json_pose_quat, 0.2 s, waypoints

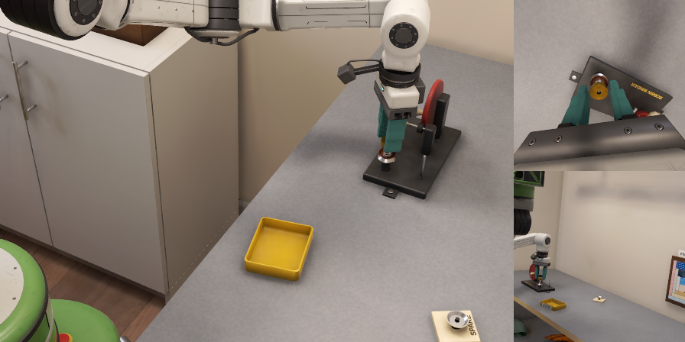R 737 348 85, 0 0 -100, -52 85 0, 35. Base. Camera 945 -782 914, -29 72 -63, 92 38 1
{"arm": {"position": [0.737, 0.348, 0.085], "rotation": [0.000, -0.269, 0.963, -0.001], "gripper": 0.035}, "base": [0.000, 0.000, 0.000]}

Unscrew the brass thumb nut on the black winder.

{"arm": {"position": [0.736, 0.347, 0.084], "rotation": [-0.001, 0.165, 0.986, -0.001]}}
